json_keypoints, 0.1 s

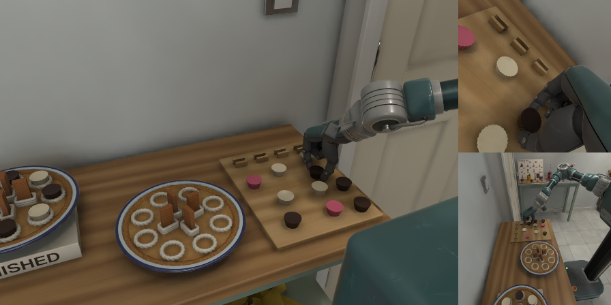R 545 -213 30, 3 0 -100, 98 18 3, 16, tips 15 24 125, 15 66 126, 6 44 74, -10 40 66, -21 39 59. Base. Camera 0 232 528, 76 -33 -56, -40 -92 0
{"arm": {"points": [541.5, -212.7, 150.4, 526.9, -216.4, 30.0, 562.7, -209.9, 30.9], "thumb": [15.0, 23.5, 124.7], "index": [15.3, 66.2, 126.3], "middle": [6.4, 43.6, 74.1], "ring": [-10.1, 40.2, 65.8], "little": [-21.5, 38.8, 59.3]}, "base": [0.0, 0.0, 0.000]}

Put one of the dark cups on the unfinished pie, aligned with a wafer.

{"arm": {"points": [540.8, -212.8, 149.8, 533.6, -215.1, 29.5, 554.6, -211.2, 30.1], "thumb": [15.0, 28.5, 123.6], "index": [15.3, 60.2, 124.3], "middle": [6.4, 43.6, 73.1], "ring": [-10.2, 40.0, 65.8], "little": [-21.2, 38.8, 59.4]}}
